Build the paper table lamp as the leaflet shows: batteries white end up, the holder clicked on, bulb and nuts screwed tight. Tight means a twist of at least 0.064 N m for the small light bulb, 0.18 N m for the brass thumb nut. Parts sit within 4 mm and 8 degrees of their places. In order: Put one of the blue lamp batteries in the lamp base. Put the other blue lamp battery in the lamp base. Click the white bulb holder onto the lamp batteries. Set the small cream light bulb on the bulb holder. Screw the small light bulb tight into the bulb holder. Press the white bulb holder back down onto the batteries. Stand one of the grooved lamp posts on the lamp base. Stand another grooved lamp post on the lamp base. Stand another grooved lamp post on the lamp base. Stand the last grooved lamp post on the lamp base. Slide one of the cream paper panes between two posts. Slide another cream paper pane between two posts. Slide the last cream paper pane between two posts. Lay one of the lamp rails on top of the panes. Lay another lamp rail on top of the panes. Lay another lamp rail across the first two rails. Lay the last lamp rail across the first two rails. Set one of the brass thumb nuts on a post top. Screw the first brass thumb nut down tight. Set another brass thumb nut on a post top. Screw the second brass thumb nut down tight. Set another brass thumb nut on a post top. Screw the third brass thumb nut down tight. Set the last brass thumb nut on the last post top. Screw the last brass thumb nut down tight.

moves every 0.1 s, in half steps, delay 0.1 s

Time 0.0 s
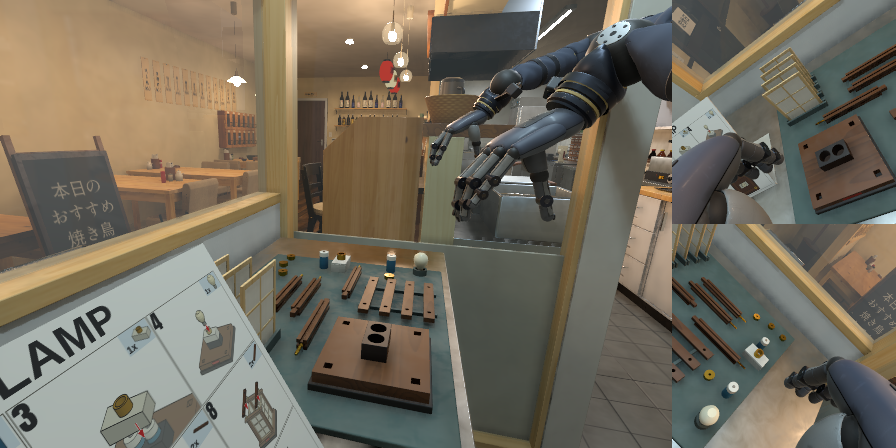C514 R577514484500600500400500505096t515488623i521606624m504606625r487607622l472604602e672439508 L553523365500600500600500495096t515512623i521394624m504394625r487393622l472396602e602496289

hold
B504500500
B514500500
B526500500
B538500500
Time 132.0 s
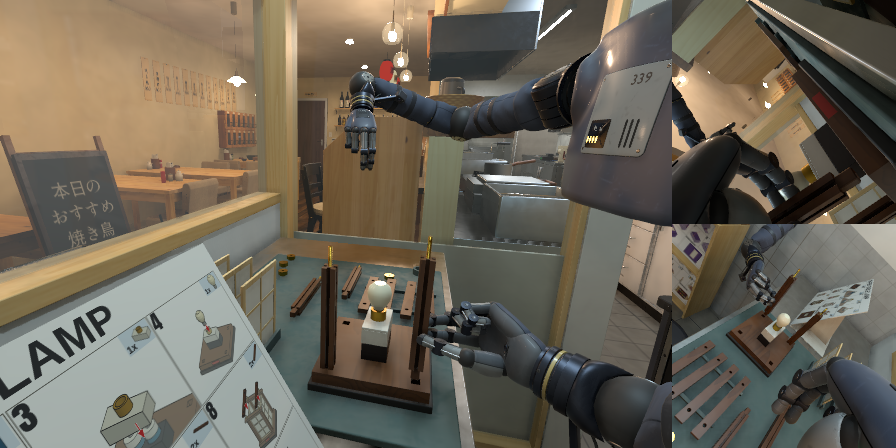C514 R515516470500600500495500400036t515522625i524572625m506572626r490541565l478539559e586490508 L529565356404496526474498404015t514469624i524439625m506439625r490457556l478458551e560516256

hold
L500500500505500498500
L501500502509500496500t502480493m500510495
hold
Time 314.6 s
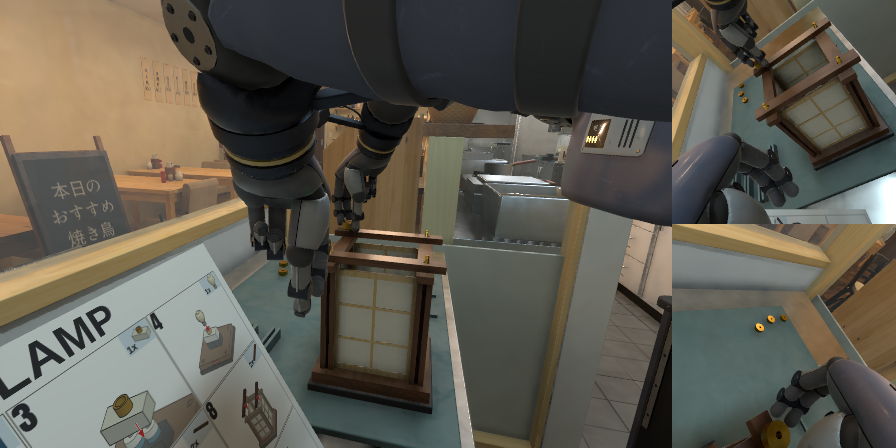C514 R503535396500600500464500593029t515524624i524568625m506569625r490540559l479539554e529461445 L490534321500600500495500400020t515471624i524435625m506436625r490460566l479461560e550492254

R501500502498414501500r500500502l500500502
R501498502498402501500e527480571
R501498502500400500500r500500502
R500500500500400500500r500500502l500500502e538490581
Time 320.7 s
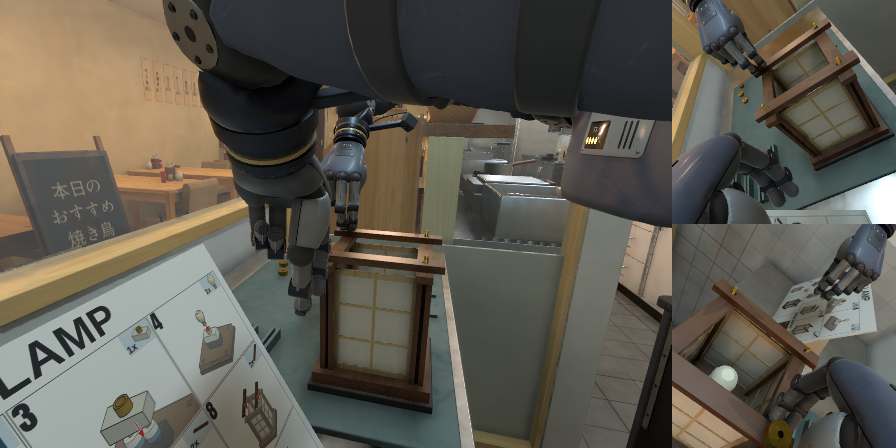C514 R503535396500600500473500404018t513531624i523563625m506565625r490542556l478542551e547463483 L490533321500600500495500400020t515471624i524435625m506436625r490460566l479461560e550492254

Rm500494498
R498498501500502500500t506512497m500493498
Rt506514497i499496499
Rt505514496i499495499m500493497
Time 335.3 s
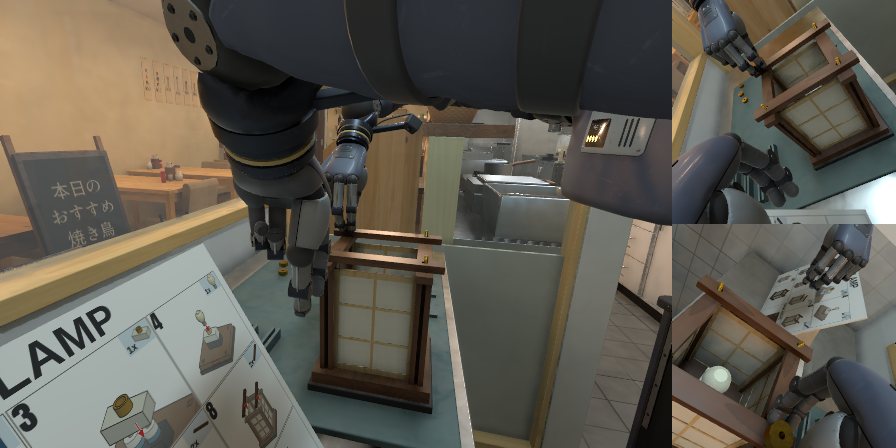C514 R502536396500600500466500406016t510530624i524560625m507562625r490540558l479541553e548466484 L490534321500600500495500400020t515471624i524435625m506436625r490460566l479461560e550492254

R500498500500524500500t511525491
R500500500500516500500m498486494r499501499
Rt514525491
hold
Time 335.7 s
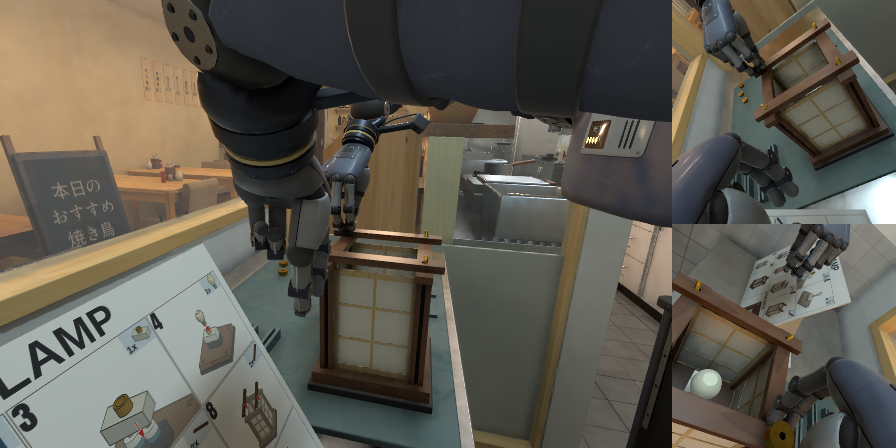C514 R503536396500600500453500411016t508530623i524559625m507563625r490541557l478542551e548461484 L490534321500600500495500400020t515471624i524435625m506436625r490460566l479461560e550492254

Rt516525491m499485493r500502499
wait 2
Rt508513497i499495499m499492497 L499480478
Rt499500500i500499500m499500500r500499500 L498456457
Rt499499500i500501500m499501500 L497438440
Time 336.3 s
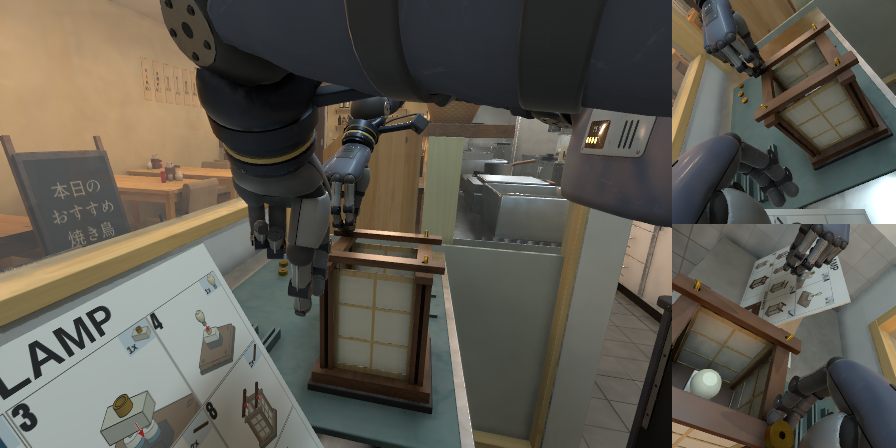C514 R502536396500600499454500411017t510529624i524560625m507563625r490543556l478542551e549461484 L490532320500600500495500400020t515471624i524435625m506436625r490460566l479461560e551492254

R499496503t500497500i500502500m500503500 L495430430
R493480514503502501500t501497500i500504500m500504500 L495426425
R484468529501506502500t502493500i500509500m500508500r500499502l500499501 L495424425e510464489
R471496552500510500500t504493500i500511499m500507500r500499504l501497503 L498424426
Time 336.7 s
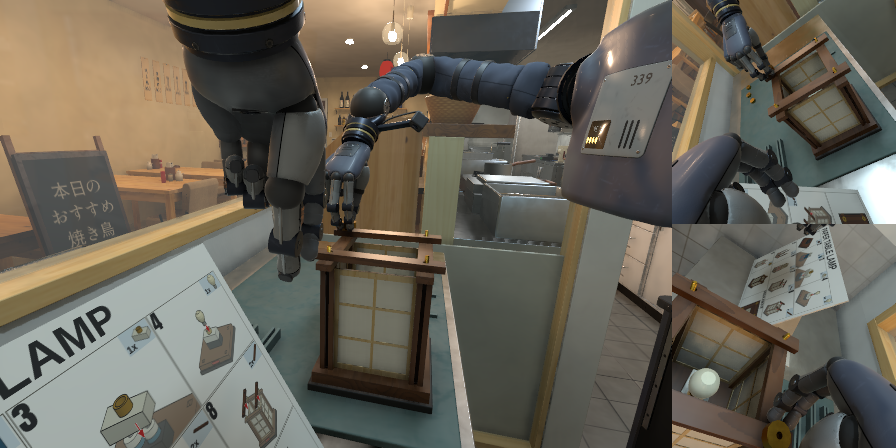C514 R502534397500600500453500412023t509526624i525563626m507566626r490542556l478542551e549461484 L489517305500600500495500400020t515471624i524435625m506436625r490460566l479461560e554486250

R461534574499512498500t504495501i499509500l501498505 L498428431
R455554586500514500500t504498500i499504500r500499506l500499503 L496440443
R451556586500514500500i499500500l500500502e516534521 L497456458
R452556583500514500500r500500504l500500502e511532515 L498476477
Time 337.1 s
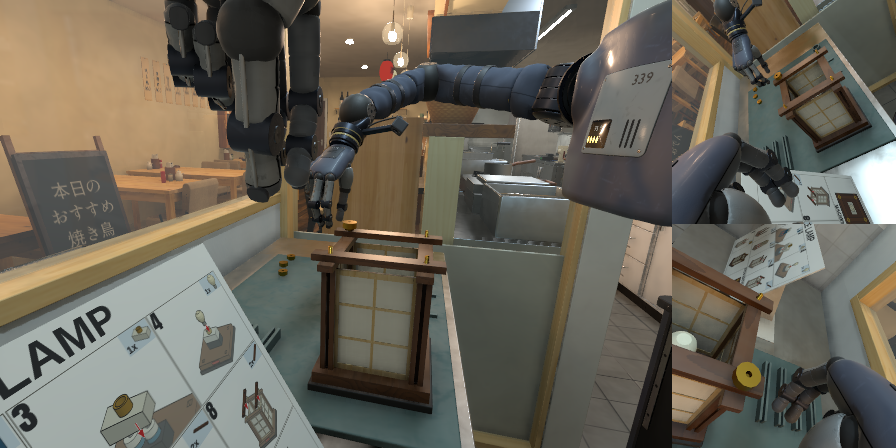C514 R494538411500600500445500416039t513520624i524574625m507573626r490541561l479539555e554466490 L488502289500600501495501400020t515471624i524435625m506436625r490460566l479461560e555480249

R455554581500514500500r500500502e510534513
R456554583501514502500r500500502l500500502
R454554584501514502500
R452554585500514500500l501500502
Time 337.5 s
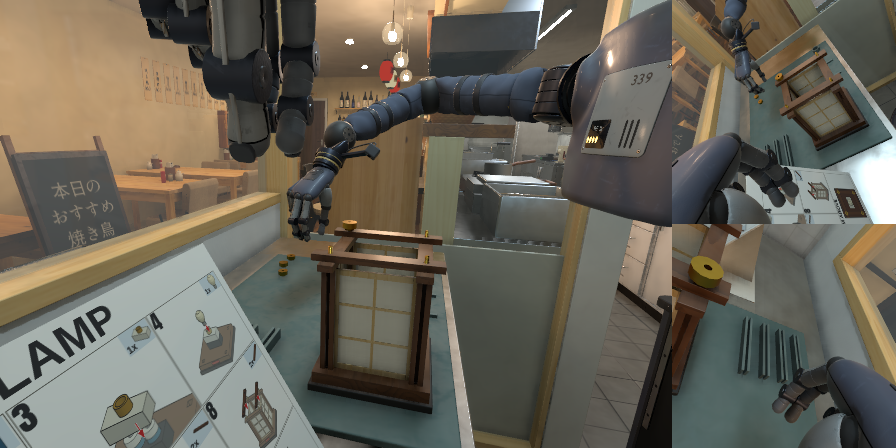C514 R483551430500600500437500423038t514520624i524573625m507573626r490540565l478539558e556474494 L488498286500600500495500400020t515471624i524435625m506436625r490460566l479461560e554479250

R454554584500514500500
R453556582501514502500e492538492
R453554582501514502500
R453554582501514502500
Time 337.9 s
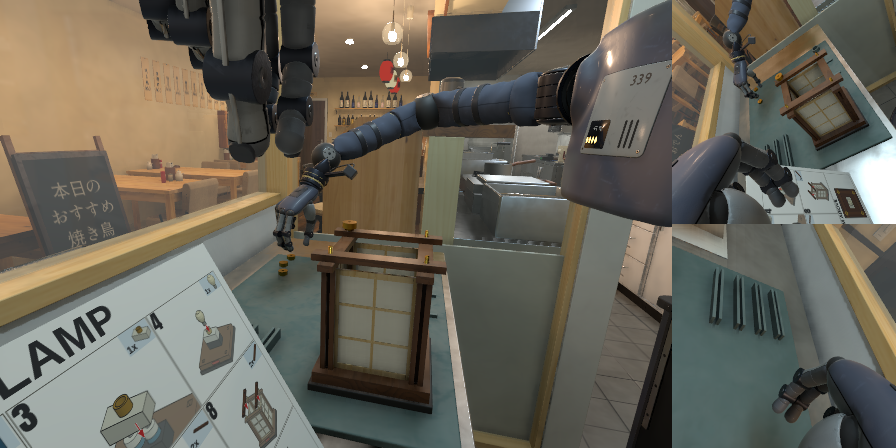C514 R473563449500600500429500430038t514520624i524573625m507573626r490540566l479539559e556483493 L488499287500600500495500400020t515471624i524435625m506436625r490460566l479461560e554479250

R457554580500514500500
R465544568502512499500 L500500500
R472532550503510501500
R483516525
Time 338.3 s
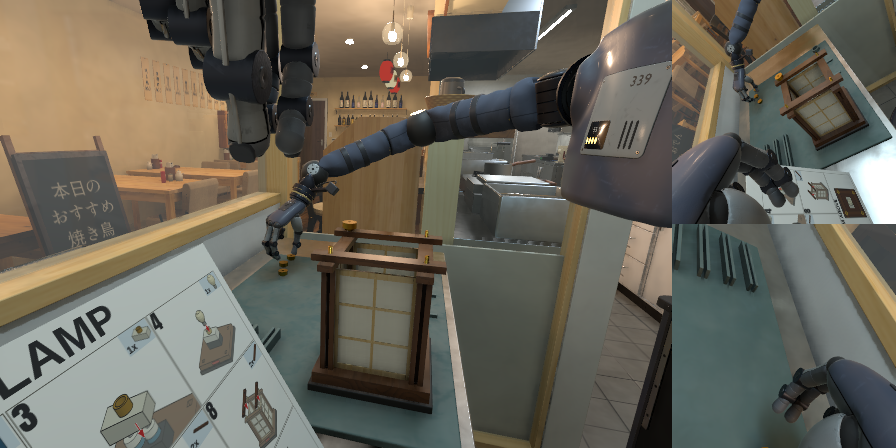C514 R464575466501600500422501437038t514520624i524573625m507573626r490540566l479539559e552494488 L488499287500600500495500400020t515471624i524435625m506436625r490460566l479461560e554479250

R497504508501502502500
hold
hold
R499524498
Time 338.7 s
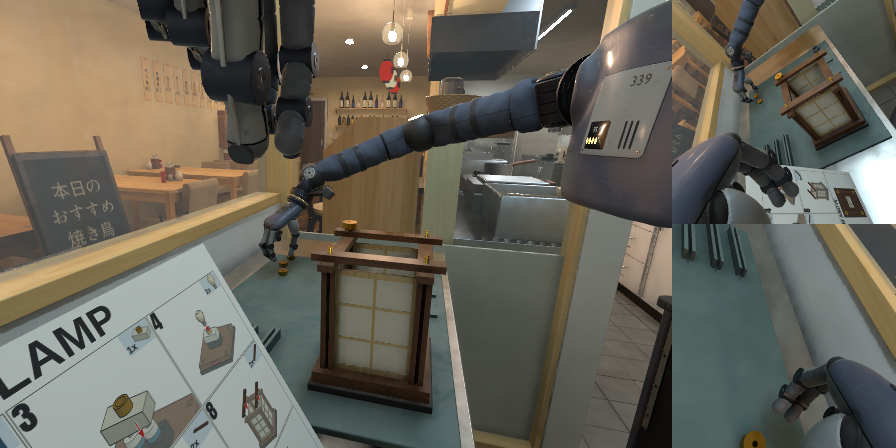C514 R462577469500600500420500440038t514520624i524573625m507573626r490540566l479539559e552497487 L488499286500600500495500400020t515471624i524435625m506436625r490460566l479461560e554479250

R501546497
R502552499
R500544500e489526476
R500528500
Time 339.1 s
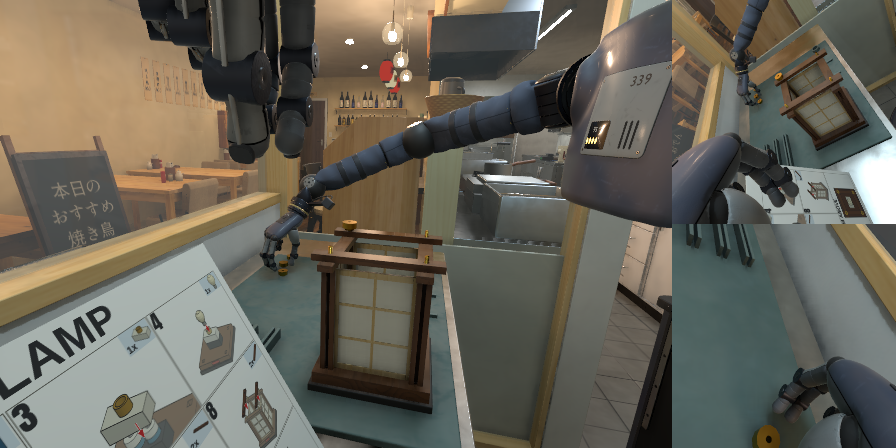C514 R462584469500600500420500440038t514520624i524573625m507573626r490540566l479539559e550502484 L488499286500600500495500400020t515471624i524435625m506436625r490460566l479461560e554479250

hold
R503500501500500500500
Rm499500500
R500500500t501503501i500497501m499495500
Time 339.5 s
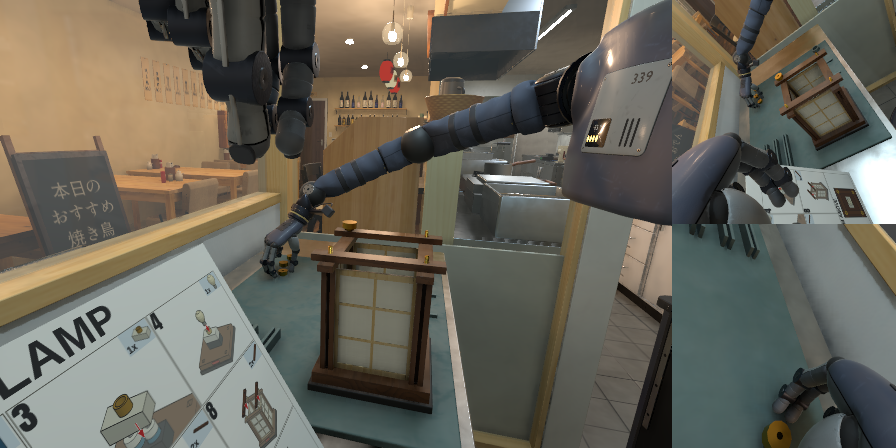C514 R462588469500600500420500440038t514520624i524573625m507573626r490540566l479539559e550504481 L488499286500600500495500400020t515471624i524435625m506436625r490460566l479461560e554478250

Rt501504501i500496501
Rt500504500i500495500m500495500
Rt500506500i500493500m500494500
Rt500506500i500493500m500495500
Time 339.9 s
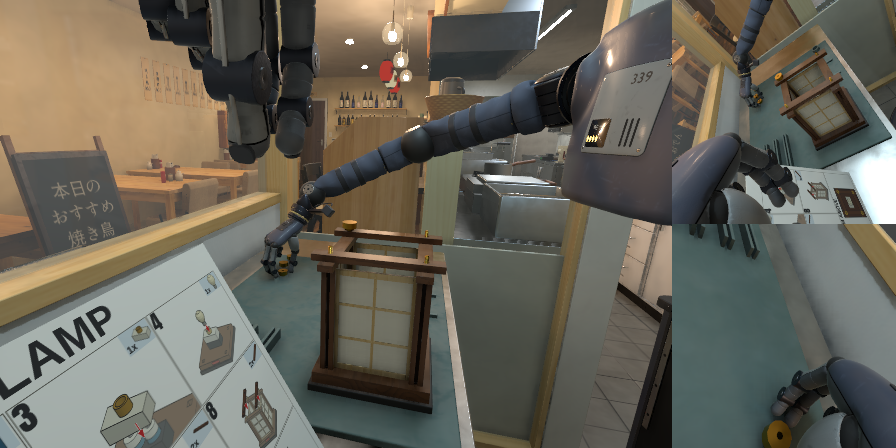C514 R462588469500600500420500440031t515523625i524570626m506568626r490540566l479539559e550504481 L488499286500600500495500400020t515471624i524435625m506436625r490460566l479461560e554478250

Ri500494500m500494500
Rt500505500i500493500m500494500
Rt500501500i500493500m500497500
Rt500506498i499497498m500498498
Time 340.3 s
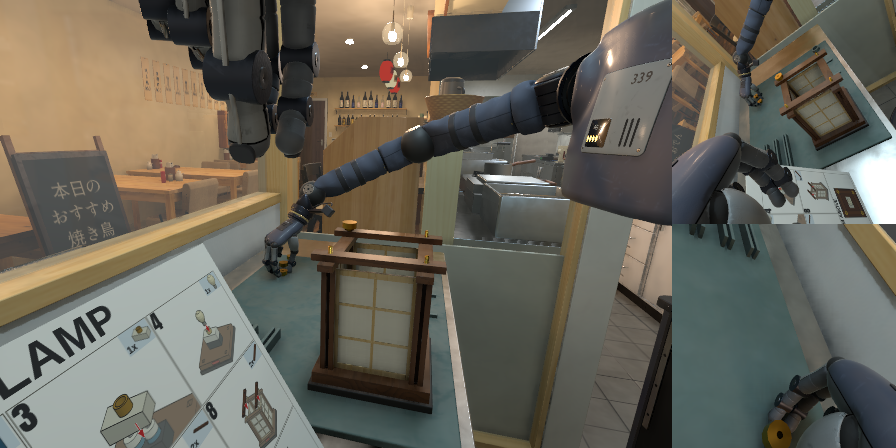C514 R462588469500600500420500440020t515527625i524563626m506562626r490540566l479539559e549504481 L488499286500600500495500400020t515471624i524435625m506436625r490460566l479461560e554478250

Rt501515496i499494497m500495497r500500498l500500498
Rt502522493i498492496m500492496r500500497
Rt502522493i498491497r500500497l501500497
R498498501i498490497m500491496r500500497
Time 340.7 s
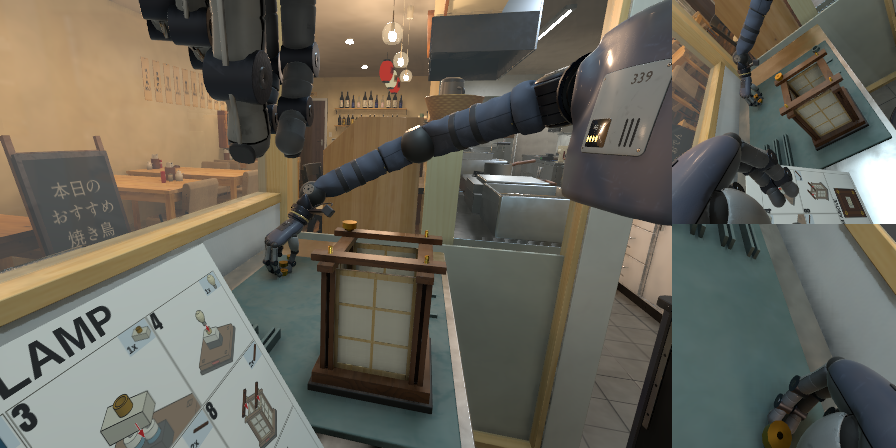C514 R462588469500600500420500440018t515529624i524561625m506561625r490540564l479539558e550504481 L488499286500600500495500400020t515471624i524435625m506436625r490460566l479461560e554478250

R498488501r500500497l501501498
R500474500i498489496r500500497l500500498
R500464500t502517495i498490497m499492497r500500497l500500498
R500464500t501514496i499491497m499493497r500500497l500500498
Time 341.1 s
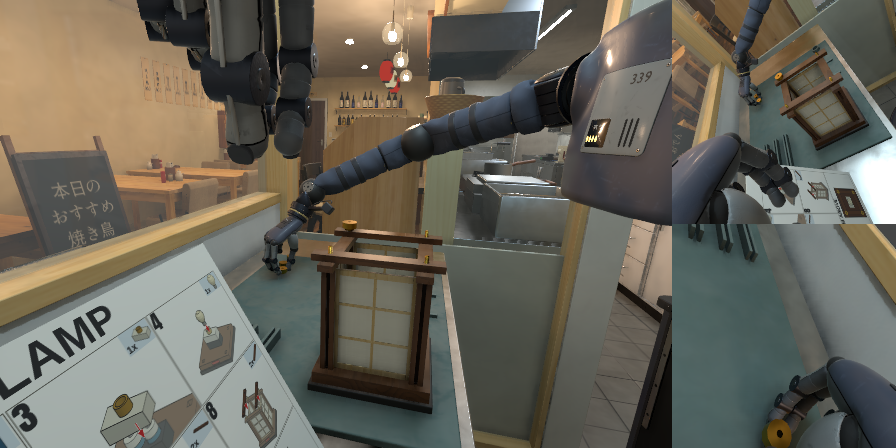C514 R462585469500600500420500439017t515530624i524562626m507561625r490540561l479540555e550502483 L488499286500600500495500400020t515471624i524435625m506436625r490460566l479461560e554478250

R500478500l500501498
Rr500501498l500501498
Rm500494498
R500498500
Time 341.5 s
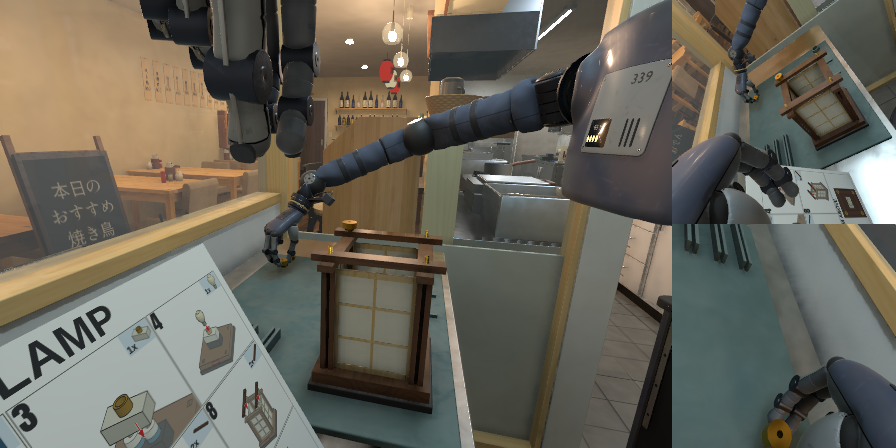C514 R462581469500600500420500440018t515529624i524562625m506561625r491540558l479540552e551499485 L488499286500600500495500400020t515471624i524435625m506436625r490460566l479461560e554478250

Rr499501499l500501499
R502496495500498500500
R508486474500488500500
R514474452500476500500t502514496m500493497r500502499
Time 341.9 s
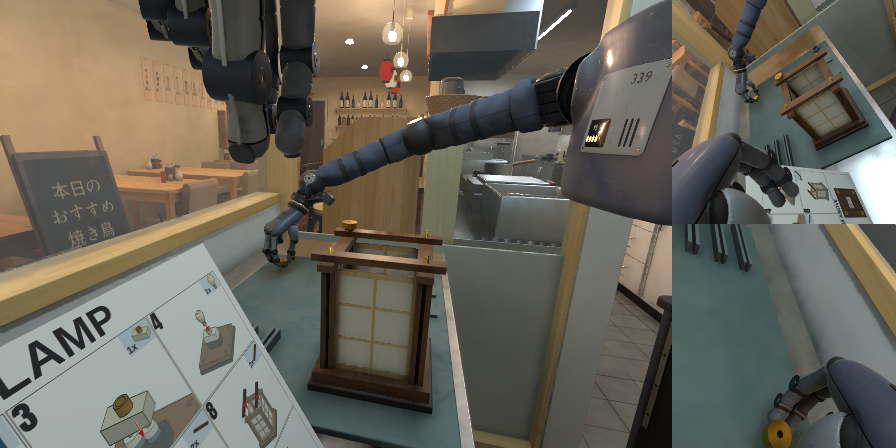C514 R462580469500600500421500439018t515529624i524562625m506562625r490541557l478541551e551499485 L488499286500600500495500400020t515471624i524435625m506436625r490460566l479461560e554478250

R520464436500470500500e497474508
R525460428499466498500e498470505
R527458422499462498500t502515495e494478501
R524458421499462498500t502518495i498490497m500492497e489480494
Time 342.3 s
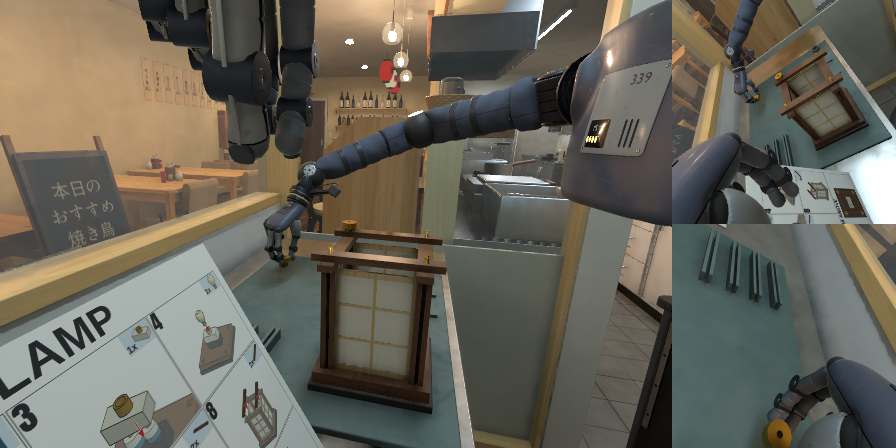C514 R466573456500600500436500423018t515529624i524562625m506561625r490543556l478541551e551494487 L488499286500600500495500400020t515471624i524435625m506436625r490460566l479461560e554479250

R522456422499464498500t502520494m499491497e487480490
R524458421499464498500i498489496m499491496e489482490
R525458423500462500500t502517495i498490497m500492497e482484484
R525458423499462498500t501514496i498491497m500494497e483482481
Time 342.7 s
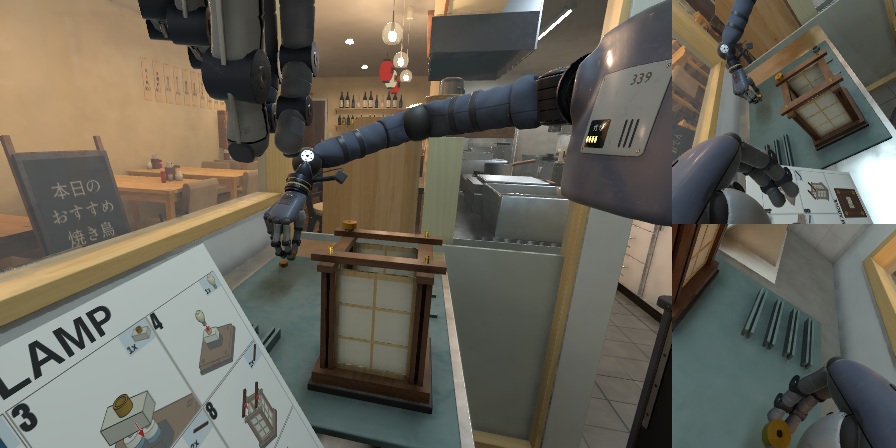C514 R472564438501600500460501408017t515530624i524562626m506561625r490543556l478541551e548490485 L488499286500600500495500400020t515471624i524435625m506436625r490460566l479461560e554479250

R525458423497464499500e479482478
R525460423499464498500
R522456422499464498500m500494498
R524458421499464498500
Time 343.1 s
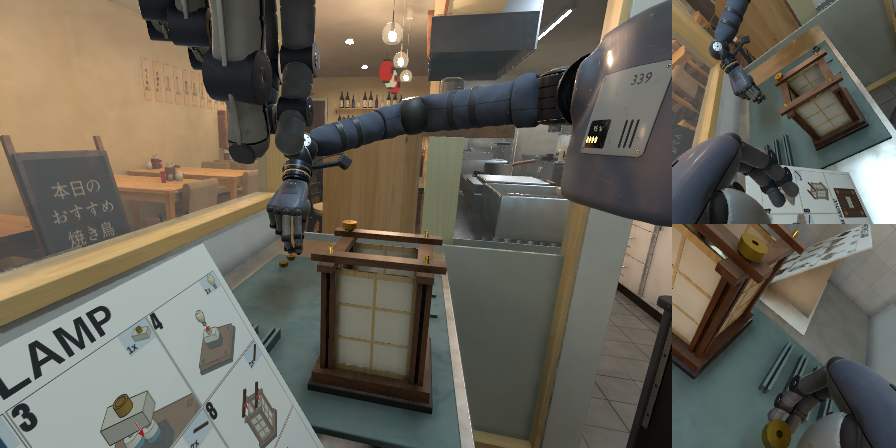C514 R477555421501600500488500401017t516529624i524562626m506561625r490543556l478541551e544486480 L488499286500600500495500400020t515471624i524435625m506436625r490460566l479461560e554479250

R525458423499464498500e471482460
R525458423500462500500e468480453
R525458423500462500500e469486450
R525458423499464498500e468484444
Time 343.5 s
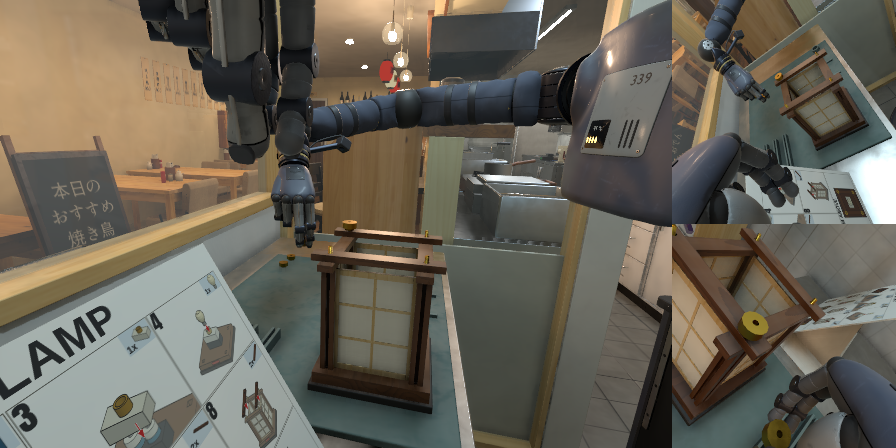C514 R483545404502600501516500401018t516529624i524562626m506561625r490543556l478541551e537482471 L488499286500600500495500400020t515471624i524435625m506436625r490460566l479461560e554478250

R523458424499464498500
R522456422500464500500
R527460422499464498500
R525456423499464498500e478482427
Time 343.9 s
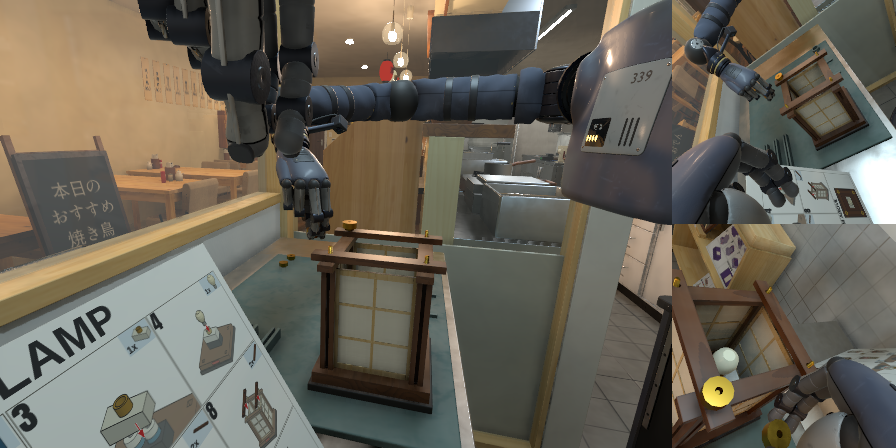C514 R488536387502600501543500410018t516529624i524562626m506561625r490543556l478541551e531479458 L488499286500600500495500400020t515471624i524435625m506436625r490460566l479461560e554478250

R525460423500464500500e481476423
R524466426500466500500
R517494444500474500500
R511520465499482498500
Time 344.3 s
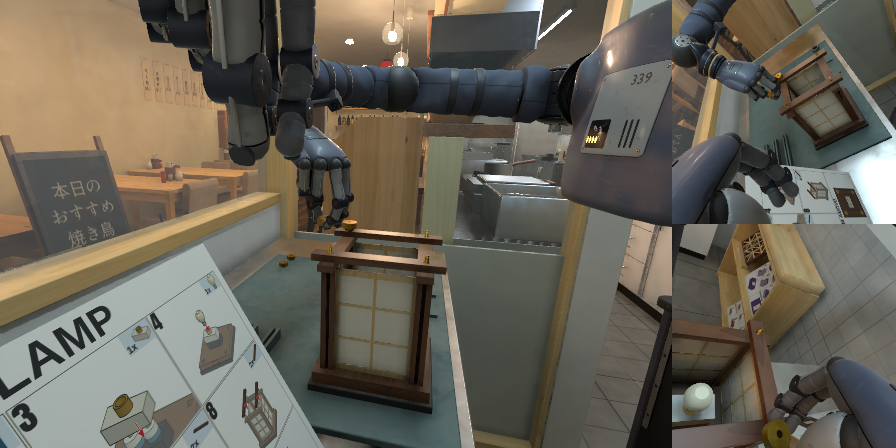C514 R493527370502600502566500425018t516529624i524562626m506561625r490543556l478541551e526475442 L488499286500600500495500400020t515471624i524435625m506436625r490460566l479461560e554479250

R505520487
R502506499
R501500502
hold
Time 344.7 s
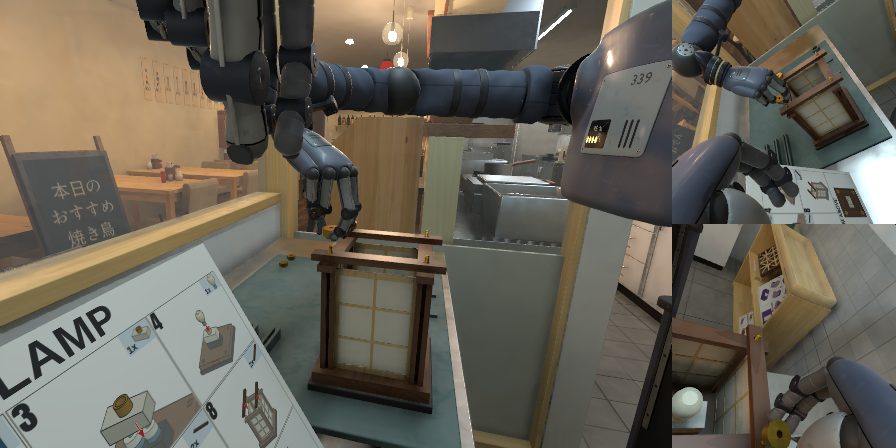C514 R495530365503600502572499431018t516529624i524562626m506561625r490543556l478541551e526478436 L488499286500600500495500400020t515471624i524435625m506436625r490460566l479461560e554479250

R499500498499500503500
R498506496498500505500
R498512496496500506500
R500512500
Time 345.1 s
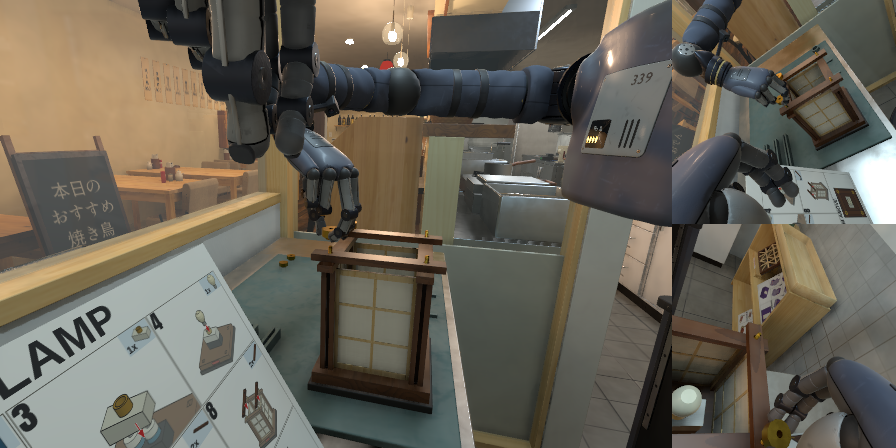C514 R495531365501600501572500431018t516529624i524562626m506561625r490543556l478541551e526478436 L488499286500600500495500400020t515471624i524435625m506436625r490460566l479461560e554479250

R503508501
R502508499
R500508500
R500508500
